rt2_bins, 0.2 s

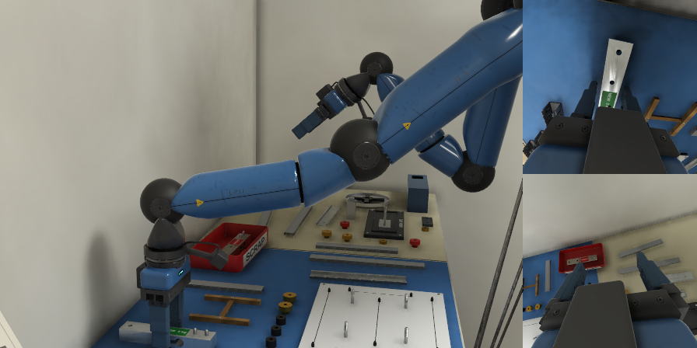R 521 -251 280, 75 -6 -66, -8 -100 0, 94. L 651 346 19, 0 0 -100, -4 -100 0, 46. Base. Camera 292 1253 497, 21 -95 -21, -98 -22 0

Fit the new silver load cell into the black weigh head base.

0 128 128 128 128 128 128 0 128 128 127 128 128 128 130 128 128 128
